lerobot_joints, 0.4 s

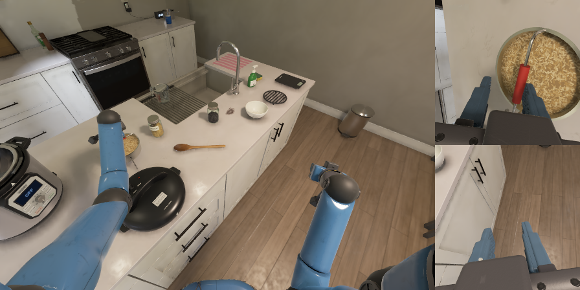R joints 26 -2 137 0 -85 0, 480 -405 1144, 69 -32 -65, -42 -91 0, 40. L joints 16 42 67 -14 -75 -68, 744 457 1098, 46 37 -81, -63 -50 -59, 46. Torso joints 791. Base. Head -2 48. Camera 109 -3 1715, 67 -3 -74, -4 -100 0
{"right_j1.pos": 25.6, "right_j2.pos": -2.5, "right_j3.pos": 137.3, "right_j4.pos": 0.4, "right_j5.pos": -85.2, "right_j6.pos": -0.2, "right_grip.pos": 43, "left_j1.pos": 15.9, "left_j2.pos": 42.0, "left_j3.pos": 66.9, "left_j4.pos": -13.6, "left_j5.pos": -75.2, "left_j6.pos": -68.1, "left_grip.pos": 49, "t1.pos": 791.0, "forward.pos": 0.0, "left.pos": 0.0, "turn_left.pos": 0.0, "pan.pos": -2.3, "tilt.pos": 48.2}

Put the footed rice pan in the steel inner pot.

{"right_j1.pos": 25.6, "right_j2.pos": -2.5, "right_j3.pos": 137.4, "right_j4.pos": 0.5, "right_j5.pos": -85.2, "right_j6.pos": -0.2, "right_grip.pos": 43, "left_j1.pos": 15.7, "left_j2.pos": 41.5, "left_j3.pos": 62.3, "left_j4.pos": -15.0, "left_j5.pos": -70.6, "left_j6.pos": -65.1, "left_grip.pos": 49, "t1.pos": 791.0, "forward.pos": 0.1, "left.pos": 0.0, "turn_left.pos": 0.0, "pan.pos": -2.3, "tilt.pos": 48.2}
